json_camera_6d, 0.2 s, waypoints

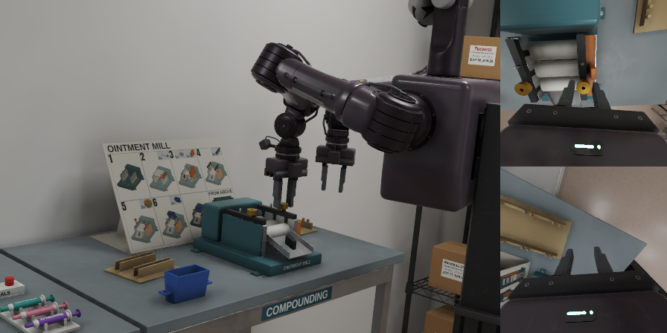R 245 62 2107, -8 98 17, 97 12 -23, 40. L 88 96 1874, -8 98 17, 79 -5 62, 33. Base. Camera 549, 8 -98 -17
{"right": {"position": [0.245, 0.062, 2.107], "rotation": [0.243, -0.144, 0.959, 0.967, 0.118, -0.227], "gripper": 0.040}, "left": {"position": [0.088, 0.096, 1.874], "rotation": [-0.614, -0.182, 0.768, 0.786, -0.048, 0.617], "gripper": 0.033}, "base": [0.000, 0.000, 0.000]}

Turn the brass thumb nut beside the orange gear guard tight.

{"right": {"position": [0.245, 0.062, 2.107], "rotation": [0.243, -0.144, 0.959, 0.967, 0.118, -0.227], "gripper": 0.040}, "left": {"position": [0.088, 0.096, 1.874], "rotation": [-0.918, -0.137, 0.373, 0.390, -0.128, 0.912], "gripper": 0.033}, "base": [0.000, 0.000, 0.000]}
